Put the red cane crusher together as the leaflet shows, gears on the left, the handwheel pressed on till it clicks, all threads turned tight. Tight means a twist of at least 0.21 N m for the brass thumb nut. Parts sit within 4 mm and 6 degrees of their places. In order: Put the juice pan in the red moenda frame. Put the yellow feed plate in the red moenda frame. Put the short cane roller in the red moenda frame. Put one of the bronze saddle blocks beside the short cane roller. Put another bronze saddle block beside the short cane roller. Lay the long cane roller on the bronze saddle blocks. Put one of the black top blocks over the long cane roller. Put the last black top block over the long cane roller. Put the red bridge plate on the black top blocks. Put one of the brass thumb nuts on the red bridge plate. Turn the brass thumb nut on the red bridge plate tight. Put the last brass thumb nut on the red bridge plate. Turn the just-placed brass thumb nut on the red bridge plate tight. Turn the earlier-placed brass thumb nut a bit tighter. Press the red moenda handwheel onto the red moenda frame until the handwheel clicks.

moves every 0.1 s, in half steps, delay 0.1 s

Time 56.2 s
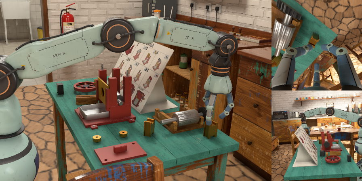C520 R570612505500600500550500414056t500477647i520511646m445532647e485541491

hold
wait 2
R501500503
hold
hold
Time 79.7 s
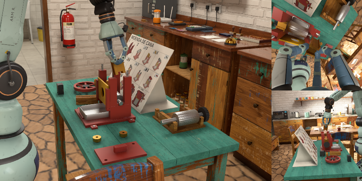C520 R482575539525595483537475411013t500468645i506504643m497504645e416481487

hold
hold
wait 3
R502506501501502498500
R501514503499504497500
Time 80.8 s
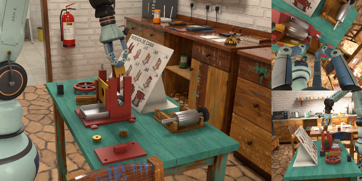C520 R483578539526595482535474410013t500468645i506504643m497504645e417482488

R501498503496500511500
R511500506490500522500
R513502500492500518500
R508502494497500508500
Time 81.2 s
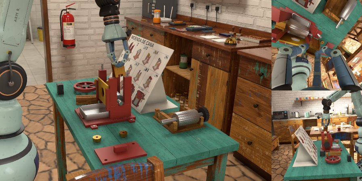C520 R483578540516596478538474411013t500468645i506504643m497504645e421483491

R506502487512500508500
R510504484525500515500
R511508485525500515500
R510514489519500513500
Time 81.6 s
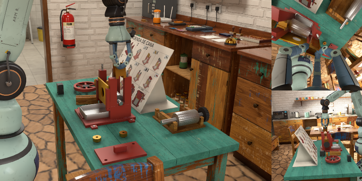C520 R485579537506599491540489409013t500468645i506504643m497504645e421483490

R505520491514500509500
R503526492511500506500
R501536496
R501544498
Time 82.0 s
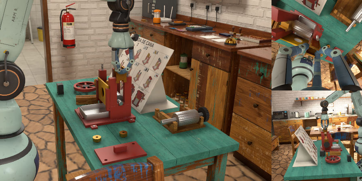C520 R486585536501600500540499408013t500468645i506504643m497504645e423483490

R501548498
R501548498
R501546498
R501542498
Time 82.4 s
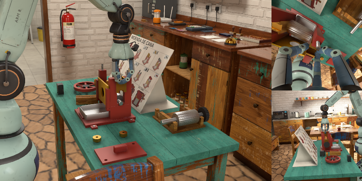C520 R486596536501600499540499408013t500468645i506504643m497504645e427485493

R501536498
R501530498
R501526498
R501520498
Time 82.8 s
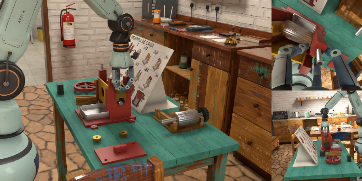C520 R486603536501600499540499408013t500468645i506504643m497504645e430487495

R501512498
R501506498
R501504498
hold
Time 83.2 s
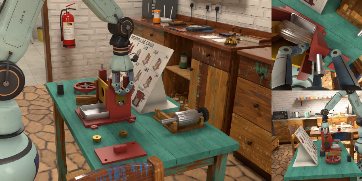C520 R486604536501600499540499408013t500468645i506504643m497504645e431487496

hold
hold
Rt500498499i492495494m511491489
Rt500490500i512506503m487505501
Rt500489500m486506502
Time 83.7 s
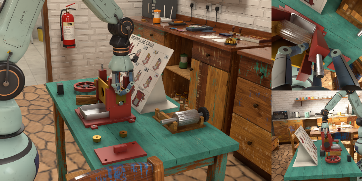C520 R486605536501600499540499408016t500465645i507503643m496503644e431487496

Rm487507503
Rt500500501m491505502
Rt500504501m496502501
Rt500504501m499501500
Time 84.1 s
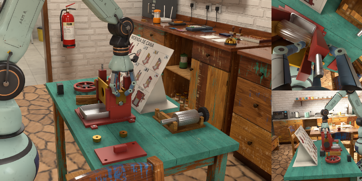C520 R486604536501600499540499408039t500458645i517510646m482510647e431487496

hold
hold
hold
R500468500
R500434500
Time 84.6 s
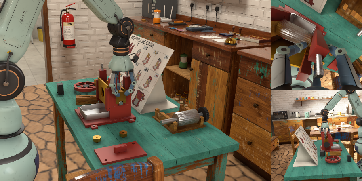C520 R486602536501600499540499408037t500461646i518510646m482511647e430487495

R497406501
R504398501
R542424500500500500500
R582468496502498501500
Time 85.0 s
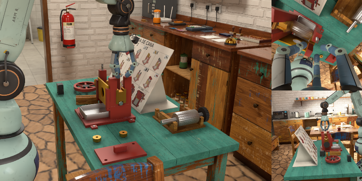C520 R489582536502600500540499408037t500461646i518510646m482511646e424484490

R606510493
R611538489501498498500
R609550482
R608550475501498496500
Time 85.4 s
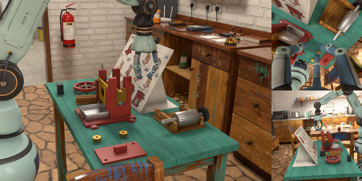C520 R513588534501600501542500409038t500461646i518510646m482511646e441492497

R608550469
R607550464501498496500
R603550463502498494500
R599550464
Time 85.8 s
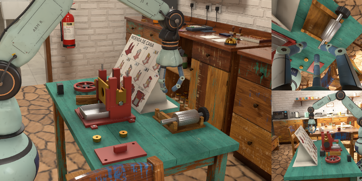C520 R536599526503600502543501410038t500461646i518510646m482511646e458504498

R584548469
R567546476
R545544486501498496500
R528538491
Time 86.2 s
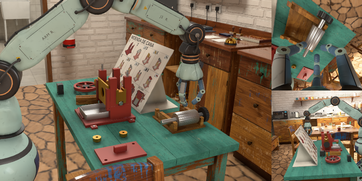C520 R551609521503600503544501410038t500461646i518510646m482511646e470516498

R512520496
R503508499
hold
R500500500
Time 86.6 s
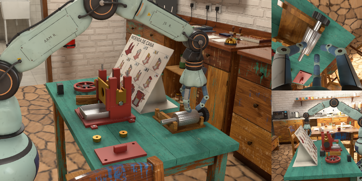C520 R553612520504600503544501410038t500461646i518510646m482511646e471518498

Rt500489500i507504500m494503500
Rt500472500
hold
hold
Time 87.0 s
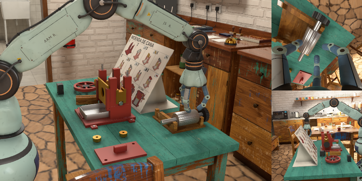C520 R553611520505600503544501410058t500442647i523513646m477513646e471518498

hold
Rt500499500
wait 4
R500516500
R501534503
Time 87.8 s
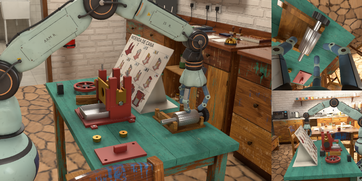C520 R553611520505600503544501410066t500433646i525514646m476514647e471518498

R501540503498500499500
R501540503
R501534503
R499528502
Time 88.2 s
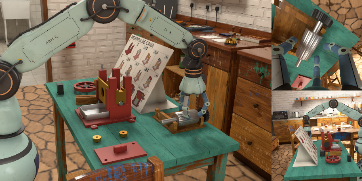C520 R553620521505600502544500410066t500433646i525514646m476514647e474522499

R499522502
R500518500
R500512500
R500504500
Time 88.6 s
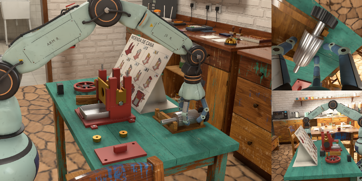C520 R553625521505600502544500410066t500433646i525514646m476514647e475524499

hold
hold
Rt500513500i496498500m504498500
hold
Rt500511500i496498500m504498500
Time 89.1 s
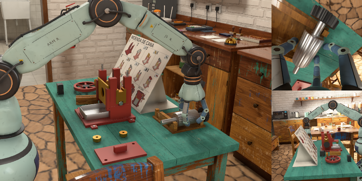C520 R553625521505600502544500410056t500442646i522513646m478513647e475524499

Rt500502500i496498500m504497500
Ri496498500m504497500
Ri496498500m504497500
Ri496498500m505498500
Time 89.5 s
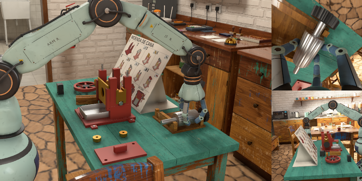C520 R553625521505600502544500410049t500442646i518510646m483510647e475524499

Ri496498500m505498500
Ri496498500m505498500
Ri496497500m505497500
Ri496497500m505497500
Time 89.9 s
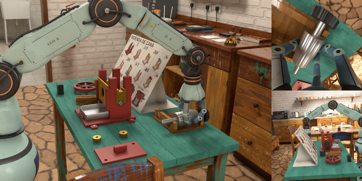C520 R553625521505600502544500410042t500442646i513508647m488508647e475524499

Ri496497500m505496499
Ri500499500m505496499
Rm505496499
Rt500503500i499499499
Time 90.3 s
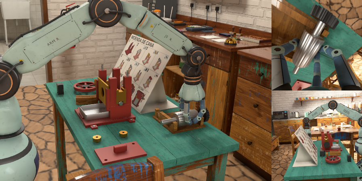C520 R553625521505600502544500410039t500441646i512507647m492506648e475524499

Rt500520499i480488488m518488487
Rt500538493i465480470m532479468
Rt500550486i461476456m537475453
R500494500m537476453
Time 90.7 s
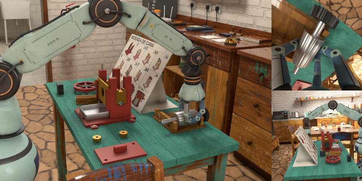C520 R553625521505600502544500410031t500443646i506505644m496505645e475524499

R500472500i463477457m538475453
R500444500500498500500
R488418504499486504500
R472404509497472508500
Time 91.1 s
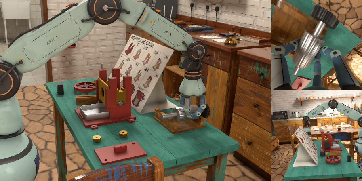C520 R553618521504600501546499411031t500444646i506505644m497506645e473521499

R454408516498462512500
R438416521497456514500
R428424526499452516500
R425428528499454516500
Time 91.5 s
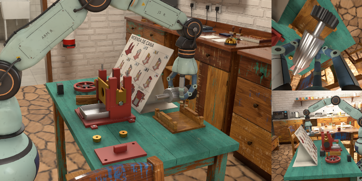C520 R539598526495600498573503432031t500444646i506505644m497506645e464510500

R425434529501454517500
R425438534502454518500
R423442540502456518500
R421446545504456518500
